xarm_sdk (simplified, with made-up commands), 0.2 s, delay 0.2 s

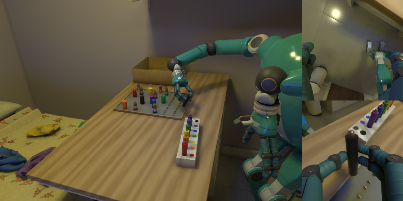R 459 -187 877, -16 82 -55, 93 32 20, 15, tips 0 -16 145, 12 16 146, -12 16 146. L 375 378 955, 0 0 -100, 0 -100 0, 126, tips 0 75 145, 12 -74 147, -12 -74 147. Camera 707 899 1411, -5 -90 -44, -100 8 -4
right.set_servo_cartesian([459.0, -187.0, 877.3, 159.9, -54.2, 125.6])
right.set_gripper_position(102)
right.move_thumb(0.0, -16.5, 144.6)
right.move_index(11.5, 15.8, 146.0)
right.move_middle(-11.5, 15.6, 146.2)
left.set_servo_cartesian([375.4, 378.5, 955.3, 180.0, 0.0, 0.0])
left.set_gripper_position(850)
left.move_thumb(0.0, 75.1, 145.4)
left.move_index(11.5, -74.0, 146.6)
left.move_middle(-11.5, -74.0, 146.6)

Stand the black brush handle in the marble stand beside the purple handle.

right.set_servo_cartesian([464.1, -122.7, 885.7, 162.0, -69.5, 115.7])
right.set_gripper_position(0)
right.move_thumb(0.0, -8.7, 141.6)
right.move_index(11.5, 10.0, 144.0)
right.move_middle(-11.5, 9.6, 144.2)
left.set_servo_cartesian([375.3, 378.3, 955.2, 180.0, 0.0, 0.0])
